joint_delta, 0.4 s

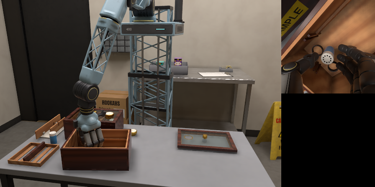R joints -11 83 -17 80 26 26 -80, 722 -41 863, -9 -11 -99, 43 89 -14, 52, tips 0 -39 176, 30 36 178, 0 36 179, -30 36 178. Torso joints 890. Base. Camera 1521 529 1394, -90 -34 -28, -35 94 0

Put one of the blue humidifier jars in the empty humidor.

R466503474509496491527499t500501500i500500500m500499500r500500500 B500500500
